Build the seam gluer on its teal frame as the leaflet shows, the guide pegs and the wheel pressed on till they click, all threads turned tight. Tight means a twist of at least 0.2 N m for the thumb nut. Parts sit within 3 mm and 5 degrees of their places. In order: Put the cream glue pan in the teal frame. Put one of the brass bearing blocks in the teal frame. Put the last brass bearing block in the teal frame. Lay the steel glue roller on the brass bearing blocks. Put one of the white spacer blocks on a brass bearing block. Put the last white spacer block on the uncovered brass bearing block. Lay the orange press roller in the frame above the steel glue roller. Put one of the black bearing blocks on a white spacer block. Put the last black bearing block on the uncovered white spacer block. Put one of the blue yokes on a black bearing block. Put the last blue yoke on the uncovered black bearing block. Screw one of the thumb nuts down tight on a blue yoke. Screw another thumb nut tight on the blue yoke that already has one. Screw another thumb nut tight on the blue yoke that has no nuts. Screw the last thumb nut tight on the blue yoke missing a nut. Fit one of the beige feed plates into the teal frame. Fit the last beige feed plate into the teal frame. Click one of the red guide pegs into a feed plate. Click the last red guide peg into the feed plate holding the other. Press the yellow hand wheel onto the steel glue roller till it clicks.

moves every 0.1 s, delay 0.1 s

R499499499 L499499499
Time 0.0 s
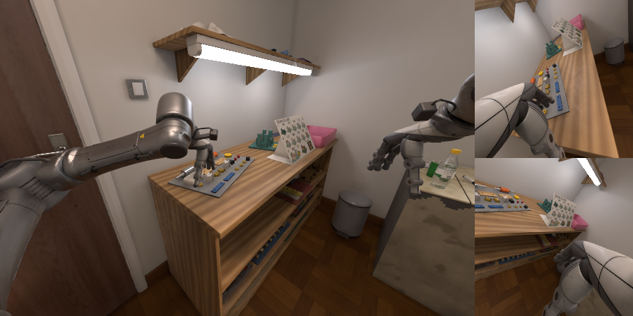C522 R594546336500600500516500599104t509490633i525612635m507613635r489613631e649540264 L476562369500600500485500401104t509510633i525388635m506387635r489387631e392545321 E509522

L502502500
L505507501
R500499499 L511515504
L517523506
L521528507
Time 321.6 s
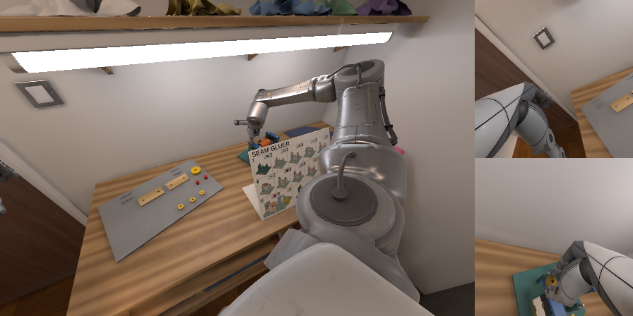C541 R522625430500600500511500599007t516535634i517568635m507547576r489544568e582533359 L375571305500600500570500428104t509510633i525388635m506387635r489387631e360548207 E456541

R500498499t506544477m500500497r500500497
Rt506544477m500500497r500501497
Rt506544477m500500497r500501497
Rt506544477m500500497r500501497
Rt506544477m500500497r500501497
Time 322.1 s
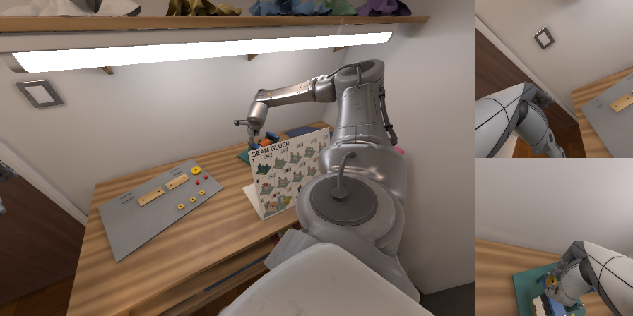C541 R522625430500600500510500599007t516535634i516568635m507547572r489545563e582533359 L375571305500600500570500428104t509510633i525388635m506387635r489387631e360548207 E456541

R500498499500501500500t506544477m500500497
R500498499500510500500t506544477m500501497r500501498
R500498499500519500500t506544477r500501499
R500498499500524500500t506544477
R500498499500524500500t506544476
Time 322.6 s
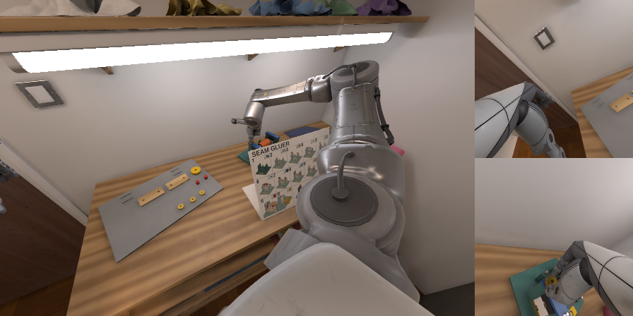C541 R522625430500600500531500595007t516534634i517567635m507548568r489546560e579534361 L375571305500600500570500428104t509510633i525388635m506387635r489387631e360548207 E456541

R500498499500516500500t506544476
Rt506545476
Rt506545476
Rt506545476
R500498498500503500500t506545476
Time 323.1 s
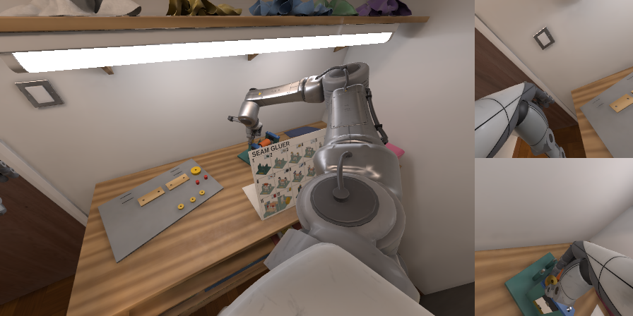C541 R522625430500600500544500590007t516534634i517567635m507548568r489546560e576535362 L375571305500600500570500428104t509510633i525388635m506387635r489387631e360548207 E456541

R500498498500512500500t506545476
R500498499500521500500t506545476
R499498499500517499500t506544476
Rt506545476
Rt506545476
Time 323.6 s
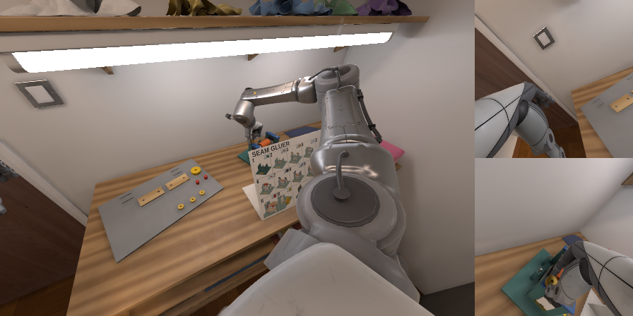C541 R522625430500600500561500579008t516534634i517567635m507548568r489546560e572537364 L375571305500600500570500428104t509510633i525388635m506387635r489387631e360548207 E456541

Rt506545476
R500498498500503500500t506545476
R500498498500512500500t506545476
R500498499500521500500t506545476
R500498499501517500500t507545476e482502506
Rt507545476
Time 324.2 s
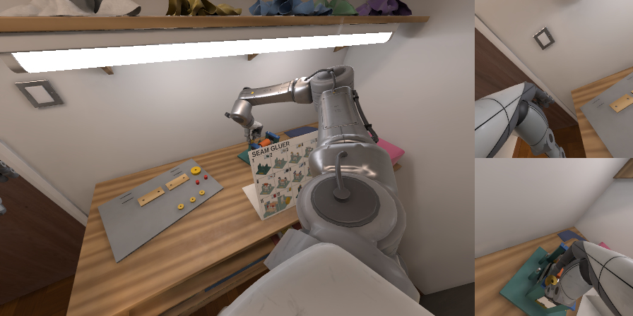C541 R522625430500600499571500570008t516534634i518568635m507548568r489546560e569538365 L375571305500600500570500428104t509510633i525388635m506387635r489387631e360548207 E456541

R500498498t507545476
Rt507545476
Rt505535484i505466484
Rt501513496i501488496
R500498498500502500500t500499500i500501500
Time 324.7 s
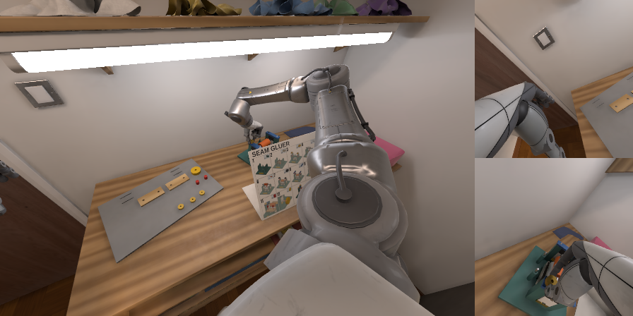C541 R522625430500600500575500566009t516533634i518568635m507548568r489546560e567537366 L375571305500600500570500428104t509510633i525388635m506387635r489387631e360548207 E456541

hold
Ri500501500
Rt500500499
Rt500498500i500502500
Rt499494500i499505500m500499504r500499503
Ri498506500m500499506r500499506
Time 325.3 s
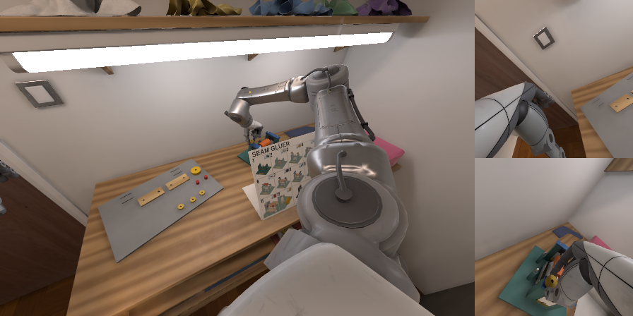C541 R522625430500600500576500565015t515529634i518573636m507548569r489546561e567537366 L375571305500600500570500428104t509510633i525388635m506387635r489387631e360548207 E456541

Rt500497500i499503500m500500506r500499506
Ri499500500m500500507r500499506
Rt500501500i499498500m500500506r500499505
Rm500499504r500499504
Rt500501500i500498500m500500502r500499502
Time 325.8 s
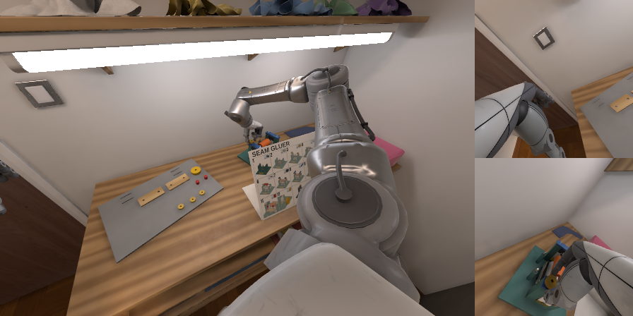C541 R522625430500600500576500565018t515527634i516575636m507547578r489544570e567537366 L375571305500600500570500428104t509510633i525388635m506387635r489387631e360548207 E456541

hold
R500497499t500499500i500501500m499500501
R500491499t500498500
R499482497
R492473490500498500500
R483470481500496500500
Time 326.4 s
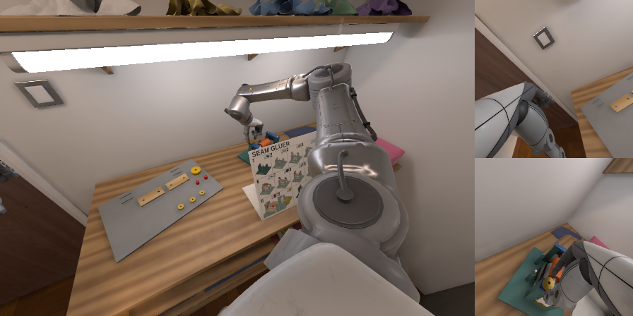C541 R522621429500600500576500565019t514526634i516575636m506547580r489543571e568536365 L375571305500600500570500428104t509510633i525388635m506387635r489387631e360548207 E456541

R474481470500494500500
R467495462500493499500
R463504459500492499500
R462507459500492500500
R462508458499492500500
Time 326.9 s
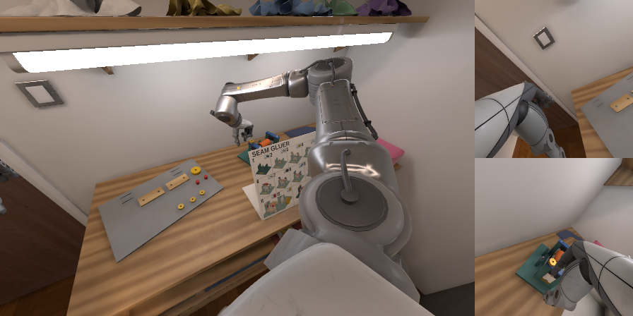C541 R505616411500600501566499575020t514525634i516575636m506547580r489543571e564533366 L375571305500600500570500428104t509510633i525388635m506387635r489387631e360548207 E456541

R463507458499492500500
R463506458500492500500
R462506458500492500500
R462507459500492500500e463505506
R463507459500492500500e461506505
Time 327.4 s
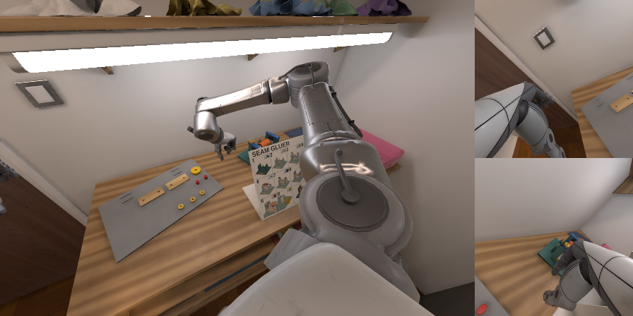C541 R485620390500600502555498584020t514525634i516575636m506547580r489543571e550536369 L375571305500600500570500428104t509510633i525388635m506387635r489387631e360548207 E456541

R463506459500492500500
R463507458500491500500
R463507459500491500500
R463507459500492500500
R463507459500492500500
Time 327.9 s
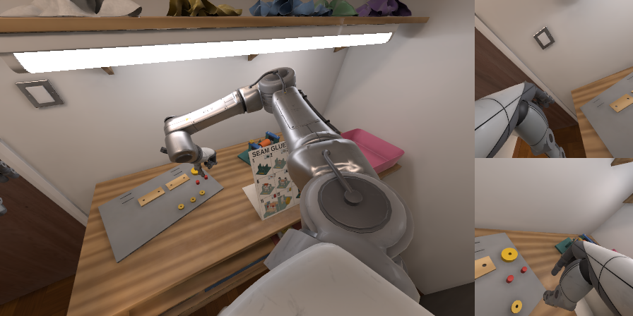C541 R466625369501600502542498591020t514525634i516575636m506547580r489543571e529541370 L375572305500600500570500428104t509510633i525388635m506387635r489387631e360548207 E456541

R464508459500492500500
R466515461500492500500
R469523465500493500500
R477533473499495500500
R485537482499496500500
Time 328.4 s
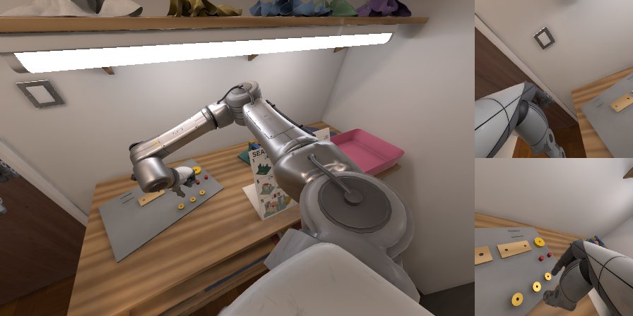C541 R449635351501600502530497595020t514525634i516575636m506547580r489543571e507551366 L376572305500600500570500428104t509510633i525388635m506387635r489387631e361548207 E456541

R493533491
R498523496
R501511499
hold
hold
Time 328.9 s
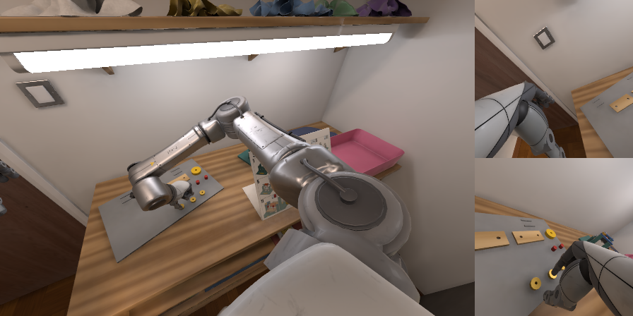C541 R447646348501600502528498596020t514525634i516575636m506547580r489543571e503558364 L376572305500600500570500428104t509510633i525388635m506387635r489387631e361548207 E456541

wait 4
R502500500
hold
hold
hold
R495504501
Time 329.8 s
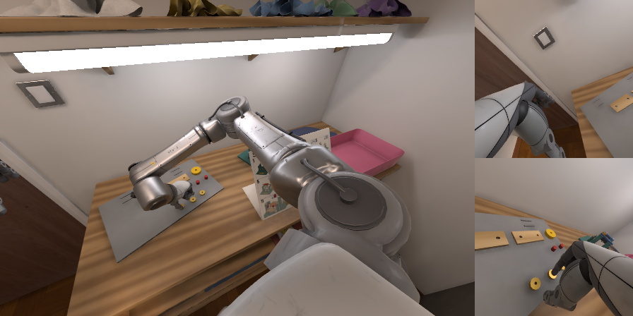C541 R447646348501600502528498596020t514525634i516575636m506547580r489543571e504558364 L375572305500600500570500428104t509510633i525388635m506387635r489387631e361548207 E456541

R489510502501500500500
R488517502
R491520502
R496518501500500501500
R500513500
